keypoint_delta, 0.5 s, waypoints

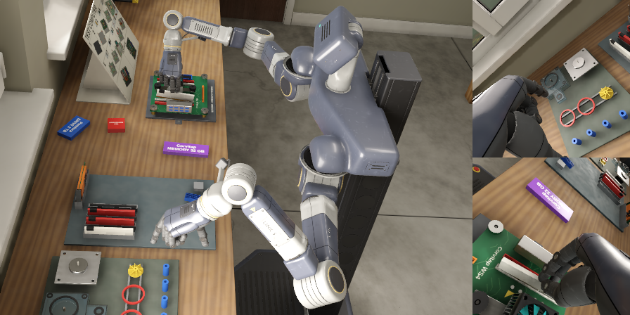R -84 1207 1709, 0 99 10, 4 10 -99, 0, tips 15 43 123, 24 50 125, 6 49 124, -10 40 63, -21 39 57. L -15 1042 876, -1 100 -1, 100 1 4, 72, tips 15 13 123, 15 -106 123, 6 -43 74, -10 -40 66, -21 -39 59. Base. Camera 1293, 7 66 75, 99 -11 0

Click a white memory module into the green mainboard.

R500507502t500502499i499498500m499500500r500501497l500501498 L500500500505500499496500499t500500500i500499500m500500500r500500500l501500499 B500500500
